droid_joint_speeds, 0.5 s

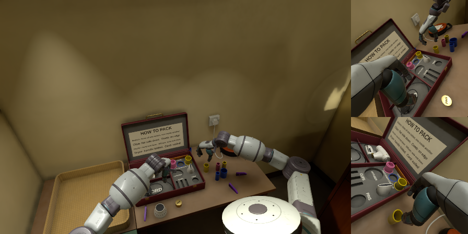R joints 120 42 -78 94 73 -63 21, 870 -114 127, 1 0 -100, 85 52 1, 57, tips 21 19 153, 30 96 154, 6 97 155. L joints 138 63 -87 120 81 -68 35, 702 208 226, 0 0 -100, -91 42 0, 47, tips 21 -24 154, 30 -91 155, 6 -92 154. Torso joints 273. Base. Camera -149 355 1249, 80 -20 -57, -27 -96 -3

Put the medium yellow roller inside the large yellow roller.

[-0.04, 0.09, 0.01, 0.08, -0.02, 0.02, 0.01, 0.52, 0.000, 0.000, 0.000, 0.000, 0.000, 0.000, 0.000, 0.000, 0.000, 0.00, 0.00, 0.00, 0.00, 0.00, 0.00, 0.00, 0.60, 0.000, 0.000, 0.000, 0.000, 0.000, 0.000, 0.000, 0.000, 0.000, 0.000, 0.000, 0.000, 0.000]
